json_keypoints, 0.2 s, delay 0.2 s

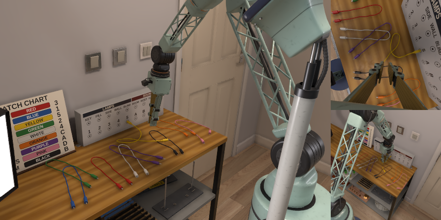R 732 30 123, 6 11 -99, 90 -43 1, 18. Camera -284 1011 849, 62 -66 -43, -71 -70 4
{"arm": {"points": [724.5, 17.0, 241.6, 714.6, 38.1, 122.4, 749.3, 21.6, 122.8]}}

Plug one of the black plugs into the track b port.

{"arm": {"points": [672.7, 6.1, 239.8, 650.8, 16.5, 120.7, 688.5, 23.7, 120.6]}}
